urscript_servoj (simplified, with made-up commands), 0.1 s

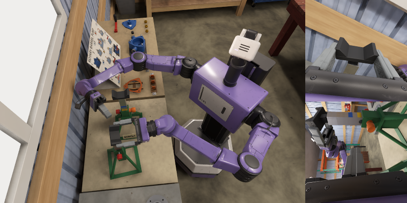R joints 98 54 82 53 140 112 -49, 596 -296 246, 0 99 -14, 24 -13 -96, 0. L joints 106 16 90 91 -149 -53 -67, 636 -125 356, 86 -51 3, -50 -83 23, 80. Torso joints 605. Base. Camera 743 238 1114, -35 -43 -83, -75 66 -3
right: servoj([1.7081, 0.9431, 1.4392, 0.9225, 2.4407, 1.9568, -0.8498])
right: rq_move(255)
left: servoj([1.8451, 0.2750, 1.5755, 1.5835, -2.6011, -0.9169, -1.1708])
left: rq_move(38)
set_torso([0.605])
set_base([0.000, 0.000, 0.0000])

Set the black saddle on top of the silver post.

right: servoj([1.7089, 0.9464, 1.4397, 0.9279, 2.4416, 1.9539, -0.8479])
left: servoj([1.9028, 0.2522, 1.5436, 1.5516, -2.4532, -0.9091, -1.3049])
left: rq_move(67)
set_base([0.000, 0.000, -0.0003])
